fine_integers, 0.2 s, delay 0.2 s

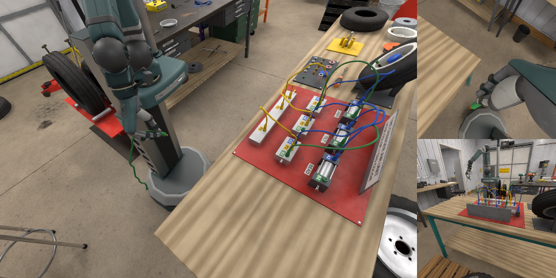R 339 -232 1142, 28 40 -87, -1 -91 -42, 0, tips 17 40 124, 24 49 125, 6 53 127. Base. Camera 713 -445 1570, -39 49 -78, 84 54 -8
33863,-23223,114179,-26811,984,-3809,0,1665,3957,12443,2388,4950,12477,619,5349,12735,0,0,0

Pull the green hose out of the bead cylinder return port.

39949,-22844,106349,-26902,1473,-6730,0,1562,4649,12227,2325,4751,12398,569,4650,12402,1,0,4
